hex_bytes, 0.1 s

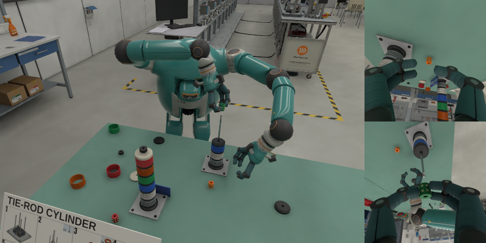R 157 452 797, 40 90 -16, 51 -7 86, 15, tips 0 -18 129, 12 14 130, -12 14 131. L 214 651 678, -49 86 12, -9 9 -99, 30, tips 0 24 129, 12 -23 131, -12 -23 131. Base. Camera 746, 0 54 84, 100 -1 0

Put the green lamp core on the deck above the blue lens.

83B8018728097DA7FBFEC800800800800800800800800800800800800800800800C25800800800800800800800800800800800800
